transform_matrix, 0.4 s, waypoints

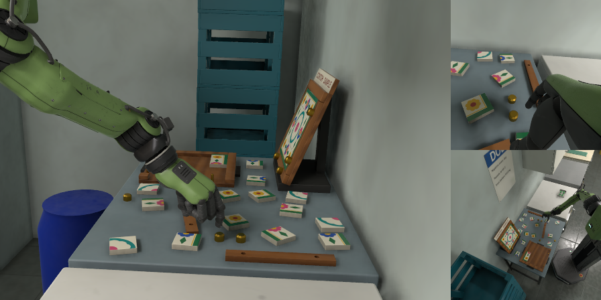R 311 -459 897, 30 20 -93, 41 -91 -6, 41, tips 15 8 125, 15 85 126, 6 44 74, -10 40 66. Base. Camera -164 -1173 1283, 57 77 -27, 81 -59 3
matrix: 0.860 0.413 0.300 0.311 0.366 -0.909 0.200 -0.459 0.356 -0.062 -0.933 0.897; gripper: 0.041; thumb: 0.015 0.008 0.125; index: 0.015 0.085 0.126; middle: 0.006 0.044 0.074; ring: -0.010 0.040 0.066
base: 0.000 0.000 0.000

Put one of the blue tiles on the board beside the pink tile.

matrix: 0.601 0.772 0.210 0.280 0.669 -0.629 0.396 -0.452 0.438 -0.098 -0.894 0.897
